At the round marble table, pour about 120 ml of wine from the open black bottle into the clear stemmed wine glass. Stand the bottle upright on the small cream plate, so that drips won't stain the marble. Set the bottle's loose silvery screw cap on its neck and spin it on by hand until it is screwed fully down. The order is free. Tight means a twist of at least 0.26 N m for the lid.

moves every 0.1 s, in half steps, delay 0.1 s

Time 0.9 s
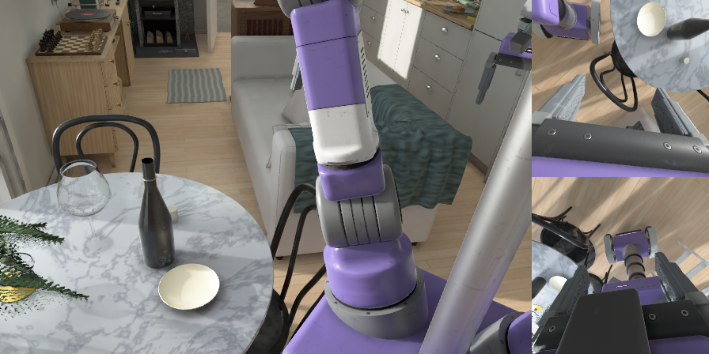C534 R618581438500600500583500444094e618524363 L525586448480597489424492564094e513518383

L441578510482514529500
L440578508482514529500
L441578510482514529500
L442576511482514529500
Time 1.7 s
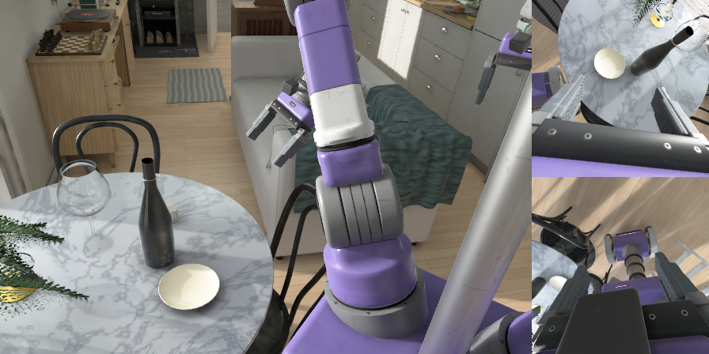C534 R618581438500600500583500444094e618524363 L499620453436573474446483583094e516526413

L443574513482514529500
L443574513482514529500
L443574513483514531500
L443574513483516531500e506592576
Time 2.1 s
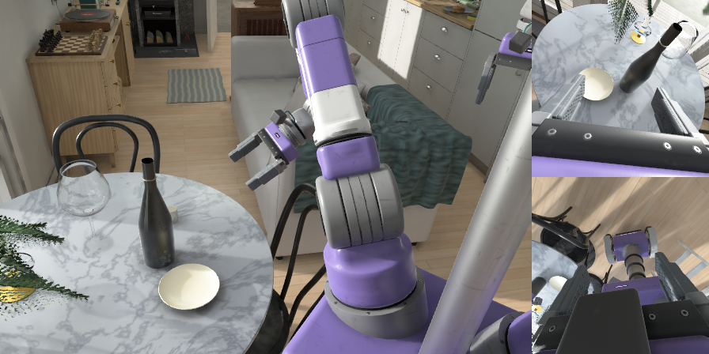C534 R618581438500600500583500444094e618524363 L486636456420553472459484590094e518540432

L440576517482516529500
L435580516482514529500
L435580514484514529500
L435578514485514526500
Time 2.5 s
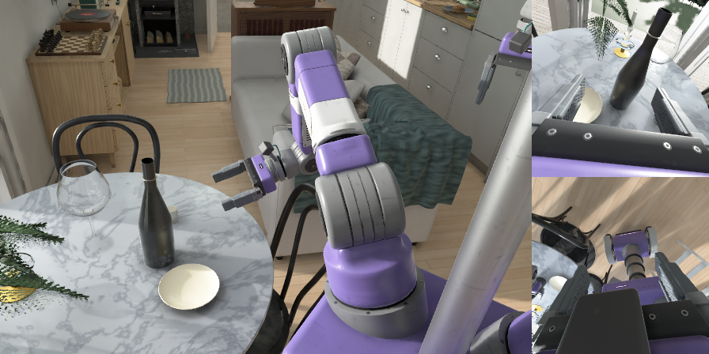C534 R618581438500600500583500444094e618524363 L473653459407529476472489595094e520562447

L432578513486512523500
L432578513486512523500
L438570513487512521500
L446558512490510517500
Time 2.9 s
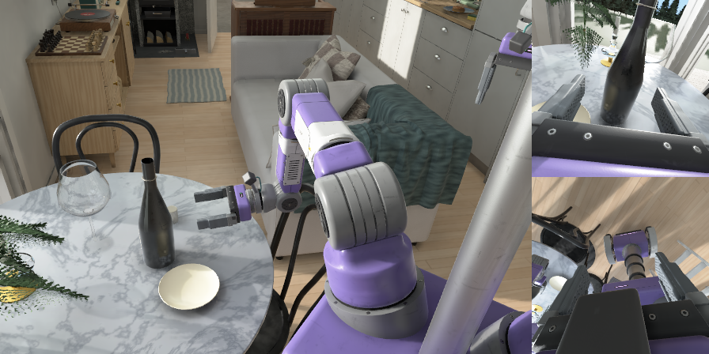C534 R618581438500600500583500444094e618524363 L458670462402510483482496598094e520589454

L460542508493506514500
L476528506495504509500
L486514504
L494504502500502500500
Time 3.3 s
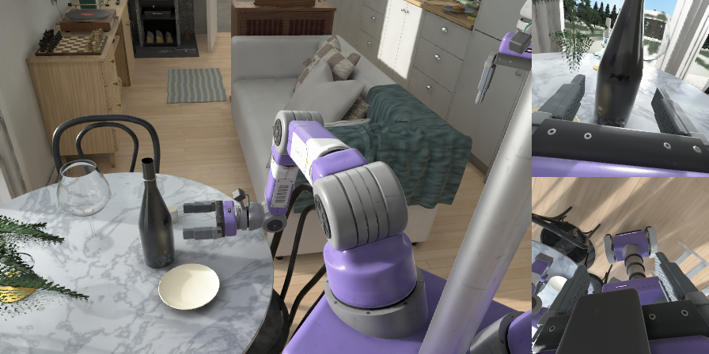C534 R618581438500600500583500444094e618524363 L451678464401500486486500599094e519606453

hold
hold
L500500500
L491500499500502500500e488502498
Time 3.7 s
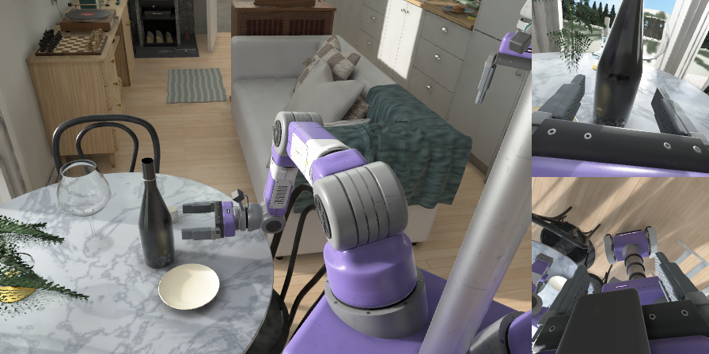C534 R618581438500600500583500444094e618524363 L451678464401500487487500599094e519607453

L479502496500504500500
L462504492500504500500
L449506493500504500500
L444510491
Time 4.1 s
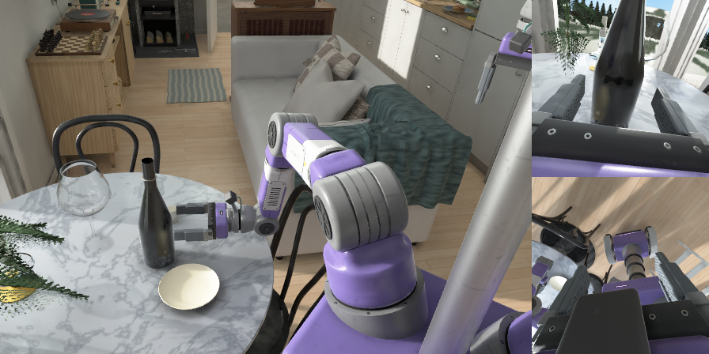C534 R618581438500600500583500444094e618524363 L445679463401500489489500599094e516607452

L444510491
L445510493
L448508494
L458506494
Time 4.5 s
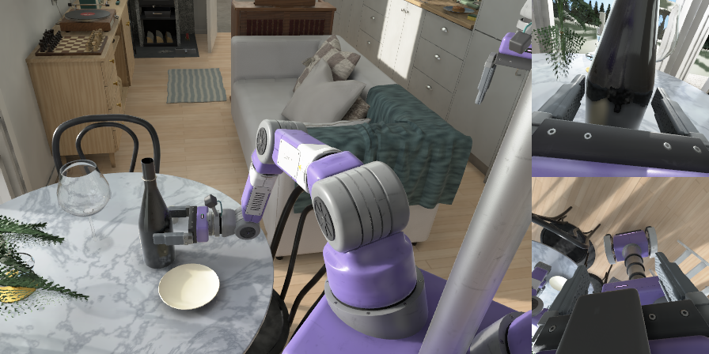C534 R618581438500600500583500444094e618524363 L432681461401500490490500599094e510610450

L472506495
L486504497
hold
hold
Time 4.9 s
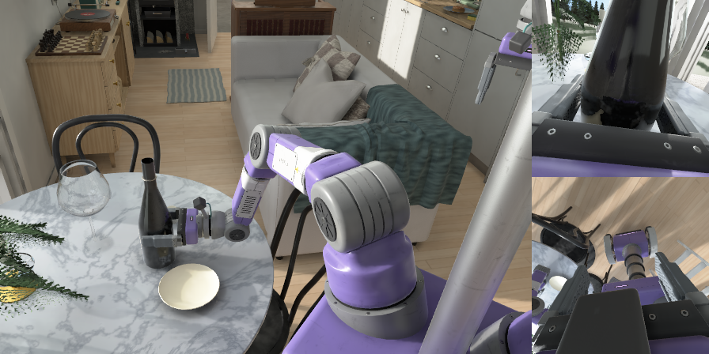C534 R618581438500600500583500444094e618524363 L427682460400500490490500600094e507613448

L500500500500500500460
L500500500500500500460
L500500500500500500460
hold
L501500502500500500490
L500500500500500500490
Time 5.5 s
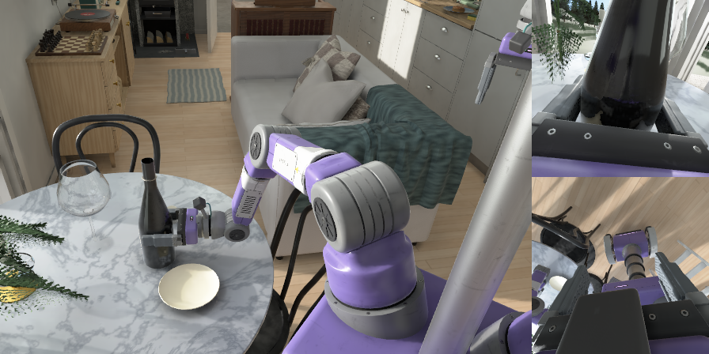C534 R618581438500600500583500444094e618524363 L427682460401500490490500599088e507613448

L500500500500500500490
hold
hold
hold
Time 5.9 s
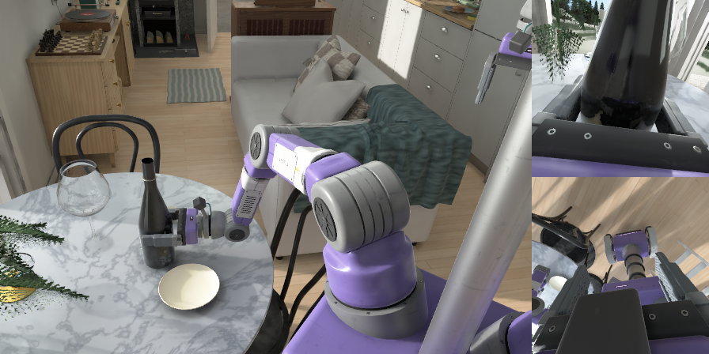C534 R618581438500600500583500444094e618524363 L427682460401500490490500599088e507613448

hold
L500490500
L500478500
L500454500500498500500
L499432498498496501500e495436509
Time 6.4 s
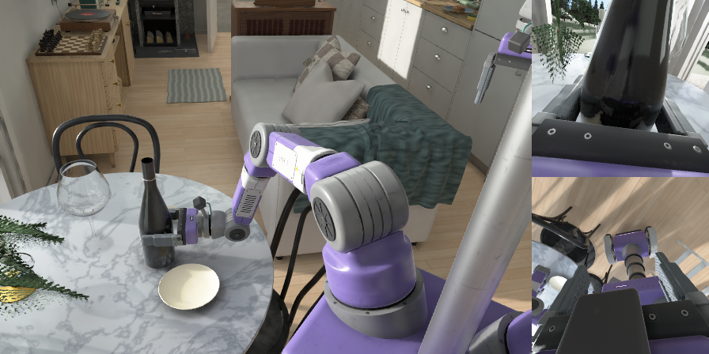C534 R617581438500600500583500444094e618524363 L427681460400501490490500600088e507611449

L497430488490490498500e491428504
L493444477482484493500
L491464473478482488500
L492482471475482487500
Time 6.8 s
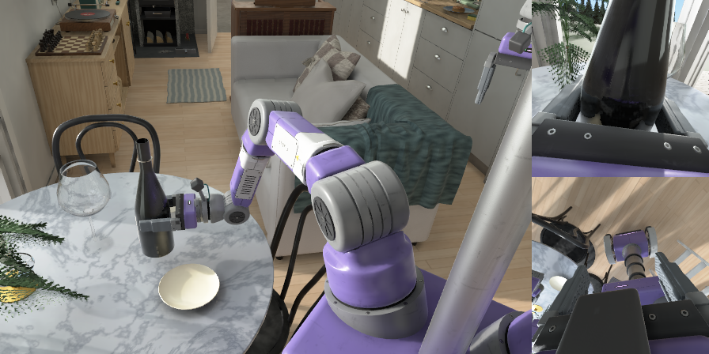C534 R617581438500600500583500444094e618524363 L427669458401503483483508598088e506598450

L491488469473482487500
L491490469473482487500
L492488471476482489500
L492490471473480487500
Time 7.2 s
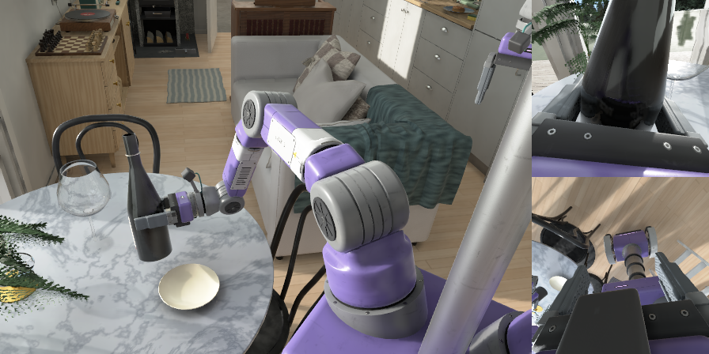C534 R617581438500600500583500444094e618524363 L424667452405508469472530591088e503594449

L491490473473480487500
L489490474473482487500
L489492474473482487500
L489492474473482487500
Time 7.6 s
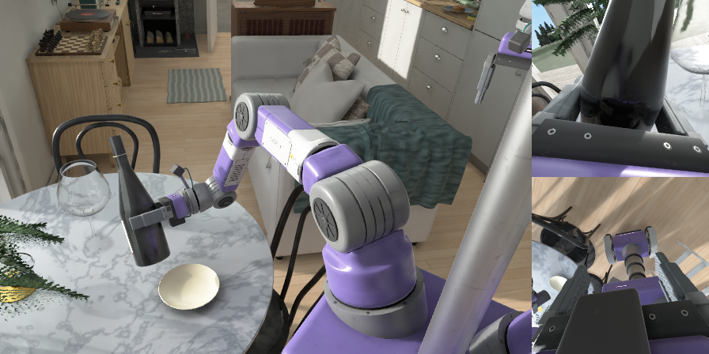C534 R617581438500600500583500444094e618524363 L422665445413509451463553576088e498595446

L487492475475482487500
L486492478474482485500
L486492478472482486500
L487492479472484486500
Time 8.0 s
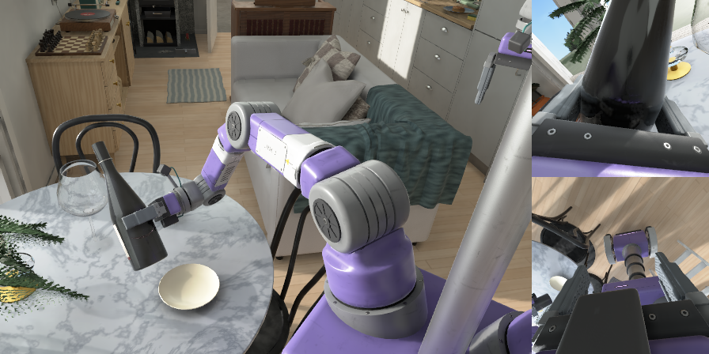C534 R617581438500600500583500444094e618524363 L419665441421507439460569561088e495599445

L491486478472486486500
L496478480471488484500
L507466480473494481500
L514458481475498478500
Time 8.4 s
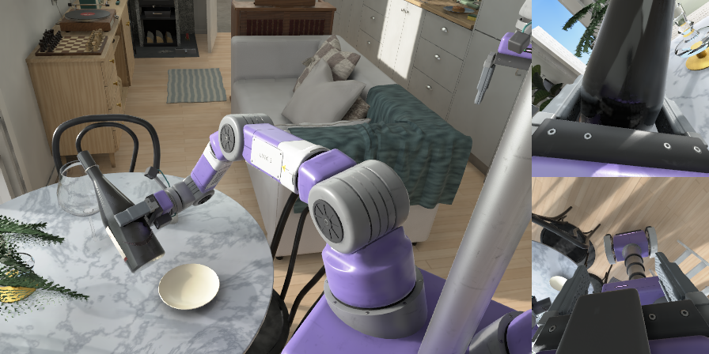C534 R617581438500600500583500444094e618524363 L417663436429502430463584540088e492604442

L513454486478498479500e496442500
L513458490481498480500
L510462492483500481500
L508466494485500485500
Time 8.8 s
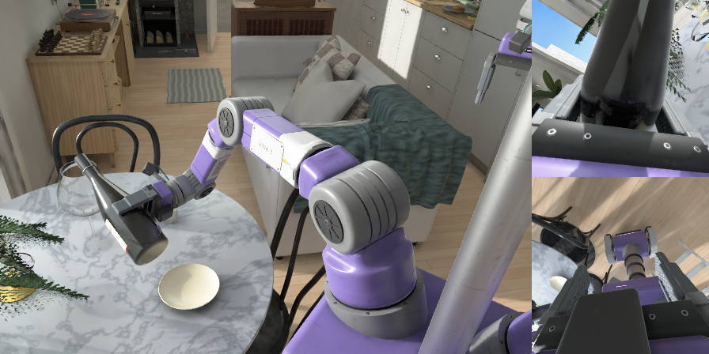C534 R617581438500600500583500444094e618524363 L420655433430501429477594524088e491594442

L507472495489500489500
L505482496492500492500
L501488497
hold
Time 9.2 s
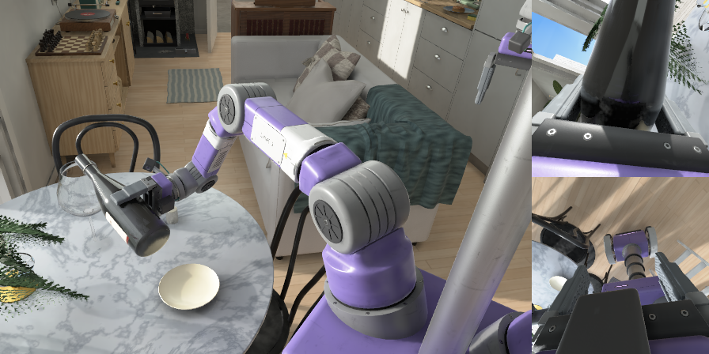C534 R617581438500600500583500444094e618524363 L421650432430501429486598516088e492587442

hold
hold
hold
L502496499497498499500
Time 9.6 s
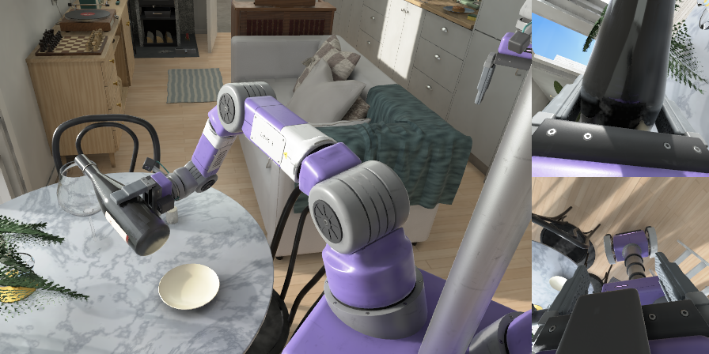C534 R617581438500600500583500444094e618524363 L421649432430501429486598516088e492587442

L502494499
hold
hold
hold
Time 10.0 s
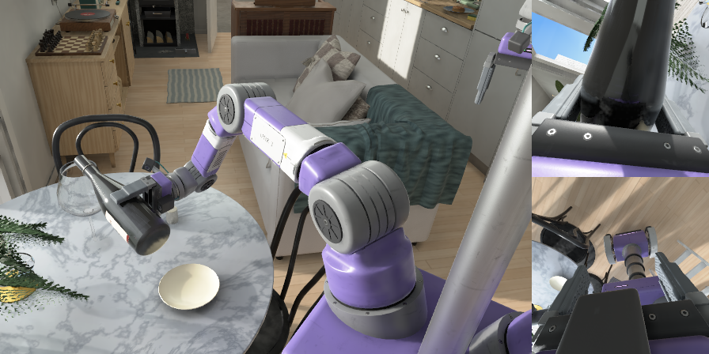C534 R617581438500600500583500444094e618524363 L421649432430501428486598515088e492587442

L502492499497500497500
L501486497496500495500
L503478497492502492500
L503474497490500491500
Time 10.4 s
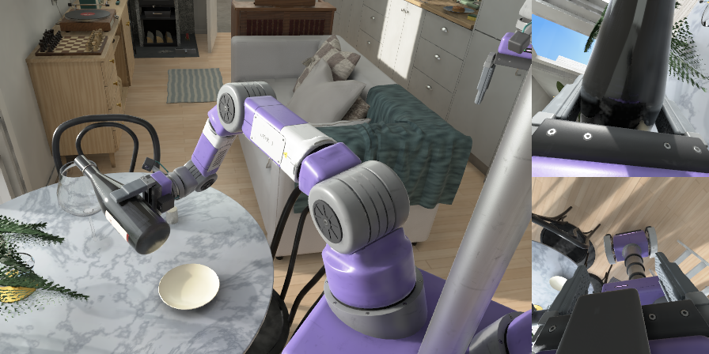C534 R617581438500600500583500444094e618524363 L421648432430501428488598513088e492587442

L504478498491500493500
L502482499493500494500
hold
hold
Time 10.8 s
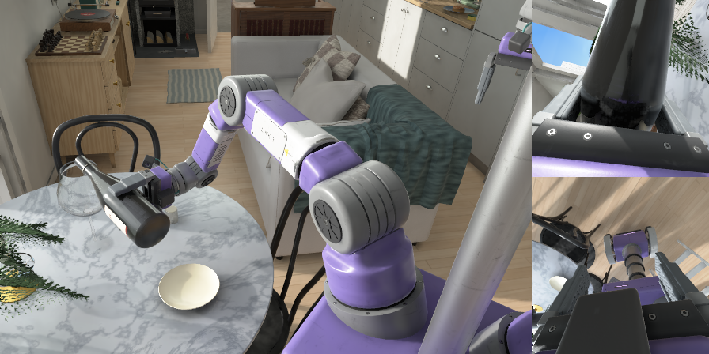C534 R617581438500600500583500444094e618524363 L421645431430501429493600507088e492583442

hold
L502492499497500499500
L502488499495500498500
L502486499495500498500
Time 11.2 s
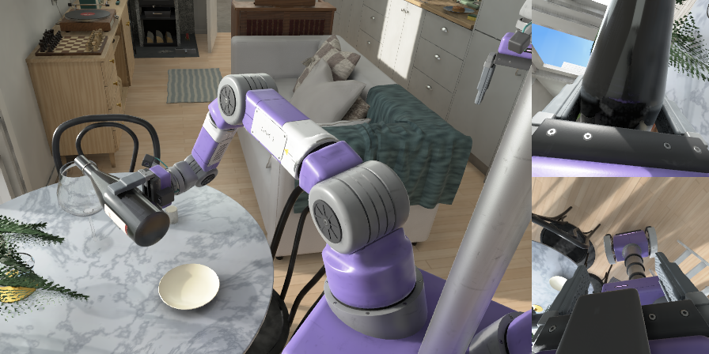C534 R617581438500600500583500444094e618524363 L421644431430500428494600506088e492583442

L501488497497498497500
hold
L500494500
hold
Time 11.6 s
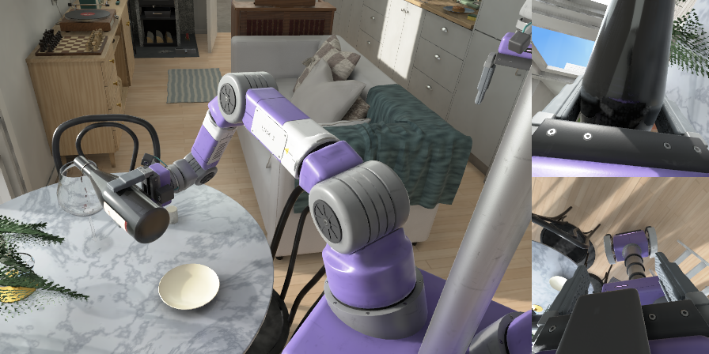C534 R617581438500600500583500444094e618524363 L421643431431500428496600504088e492582442

hold
hold
hold
hold
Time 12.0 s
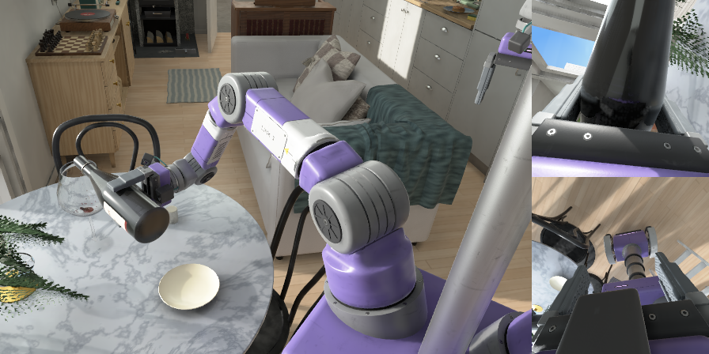C534 R617581438500600500583500444094e618524363 L421643431431500428496600504088e492582442

hold
hold
hold
L502490499497502497500
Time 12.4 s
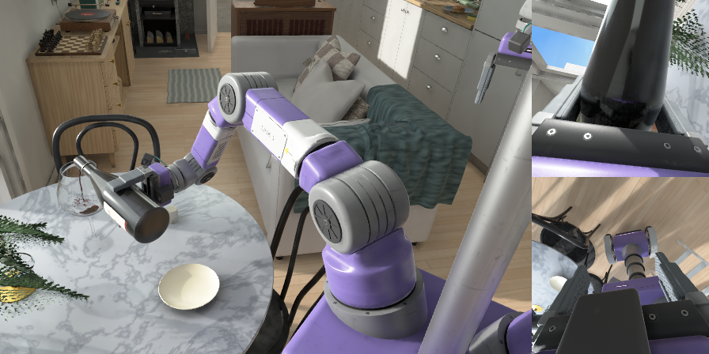C534 R617581438500600500583500444094e618524363 L421643431431500428496600504088e492582442

L502488499496502495500
L502486499496500495500
L502486499497500497500
L500490500497500499500
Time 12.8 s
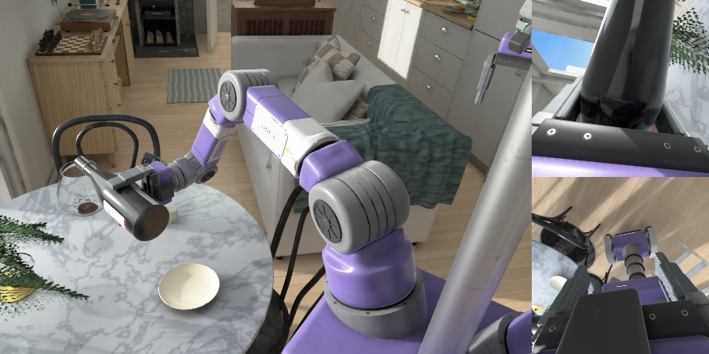C534 R617581438500600500583500444094e618524363 L421642431430500428499600502088e492580442

hold
hold
hold
hold
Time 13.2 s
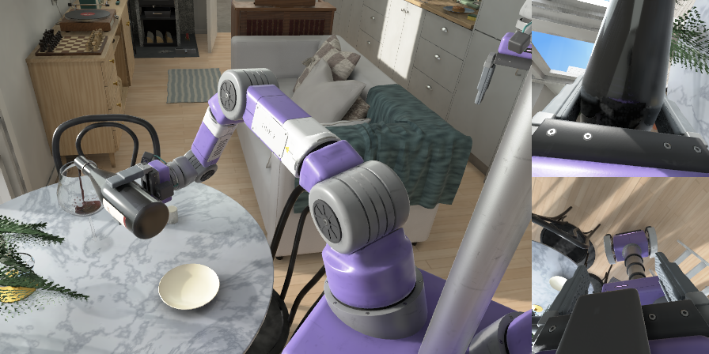C534 R617581438500600500583500444094e618524363 L421641431430500428499600500088e492580442

hold
hold
hold
hold
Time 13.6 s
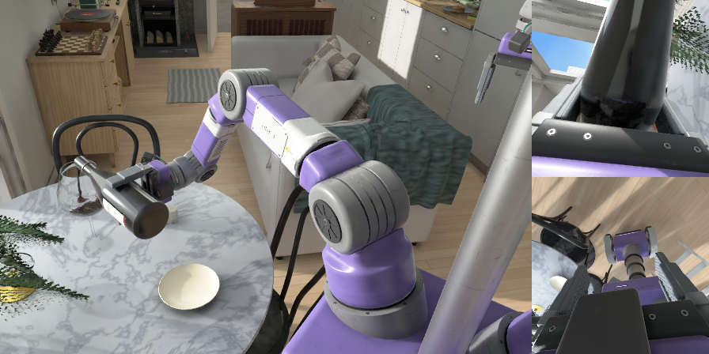C534 R617581438500600500583500444094e618524363 L421641431430500428499600501088e492580442

hold
hold
hold
hold
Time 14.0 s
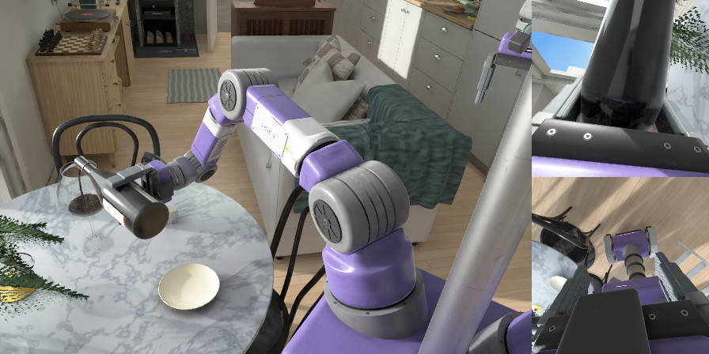C534 R617581438500600500583500444094e618524363 L421641431430500428499600501088e492580442

hold
hold
hold
hold
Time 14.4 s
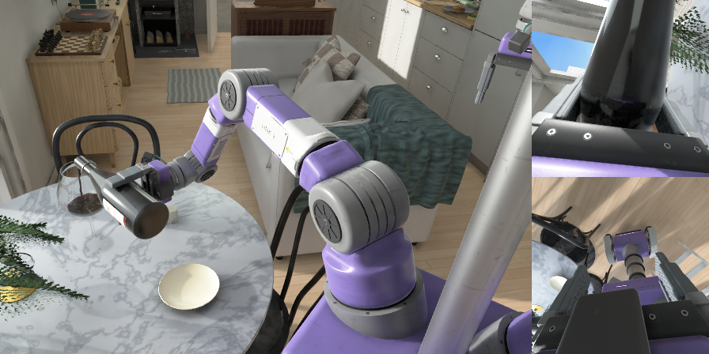C534 R617581438500600500583500444094e618524363 L421641431430500428499600501088e492580442

hold
hold
hold
hold
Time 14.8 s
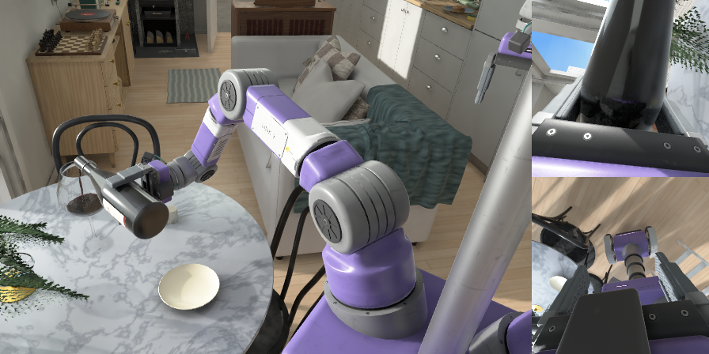C534 R617581438500600500583500444094e618524363 L421641431430500428499600501088e492580442

hold
hold
hold
hold
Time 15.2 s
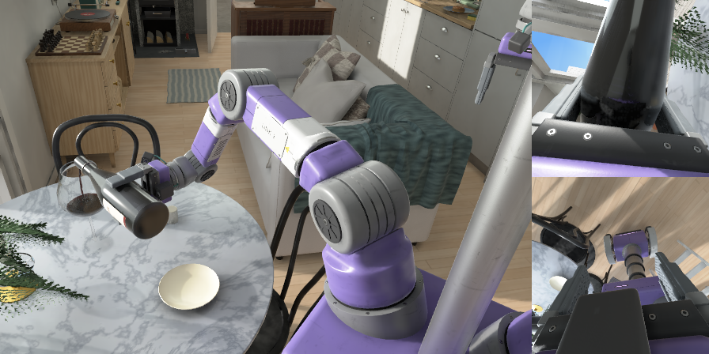C534 R617581438500600500583500444094e618524363 L421641431430500428499600501088e492580442

hold
hold
hold
hold
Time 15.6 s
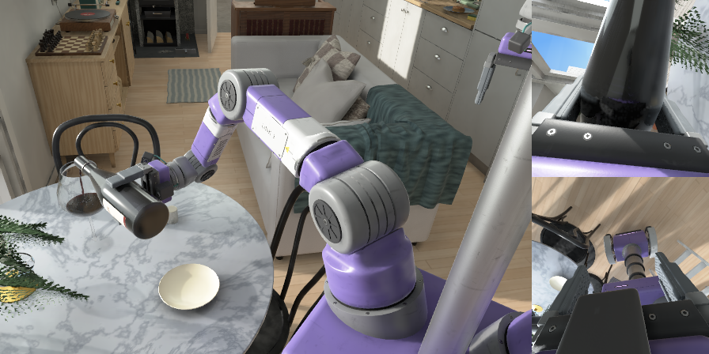C534 R617581438500600500583500444094e618524363 L421641431430500428499600501088e492580442

hold
hold
hold
hold
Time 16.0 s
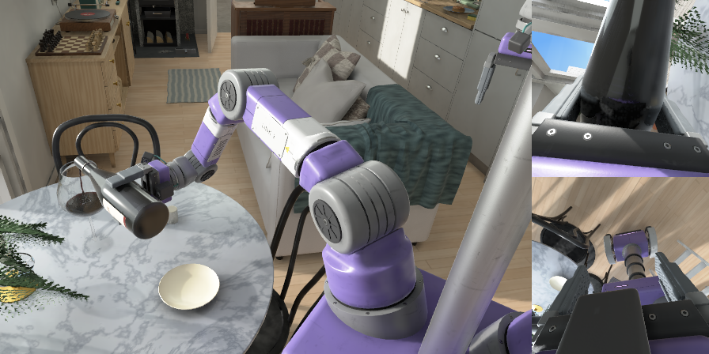C534 R617581438500600500583500444094e618524363 L421641431430500428499600501088e492580442

L502500499503500503500
L500508500505500507500
L498520501509500511500
L498530501515500515500
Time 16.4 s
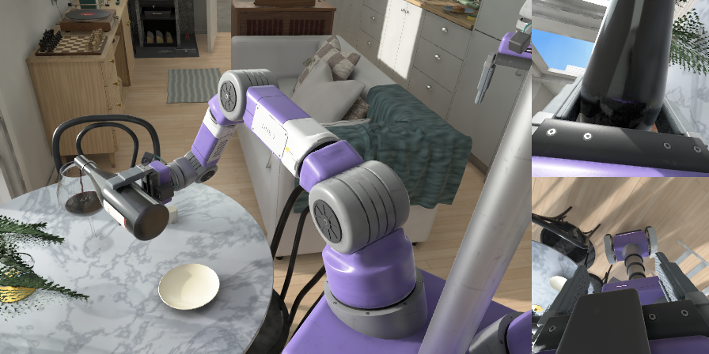C534 R617581438500600500583500444094e618524363 L421642431430500428497600503088e492581442

L497540503522500521500
L495546504523500525500
L492550508524500527500
L489548511524502527500
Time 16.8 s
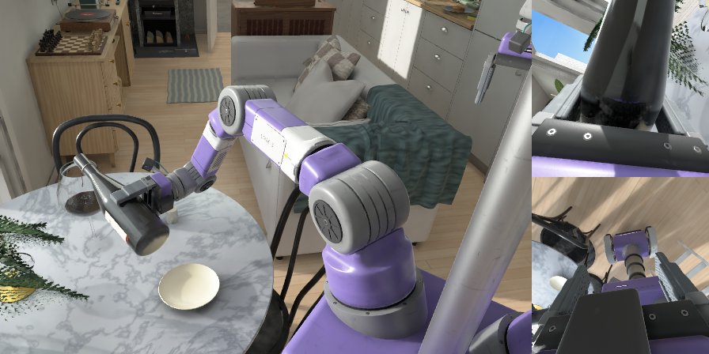C534 R617581438500600500583500444094e618524363 L420651432431500428481597518088e492590443

L488544512525502524500
L492538512527504523500
L504528509527512519500e500502500
L518516506526518515500e509468507
